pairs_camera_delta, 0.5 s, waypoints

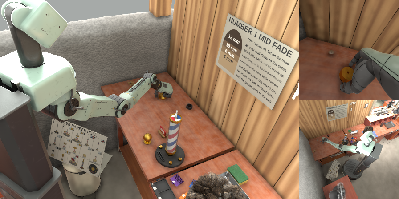R 94 -32 1698, -11 53 84, 98 -10 19, 46, tips 20 12 149, 19 101 150, 8 52 90, -13 48 79. Base. Camera 1836, 5 -77 -64

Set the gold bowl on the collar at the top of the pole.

position x=+0 y=+0 z=+0 grip=-13 thumb thumb_x=+0 thumb_y=+9 thumb_z=+0 index index_x=+0 index_y=-10 index_z=+0 middle middle_x=+0 middle_y=+0 middle_z=+0 ring ring_x=+0 ring_y=+0 ring_z=+0 | base forward=+0 left=+0 turn_left=+0.0
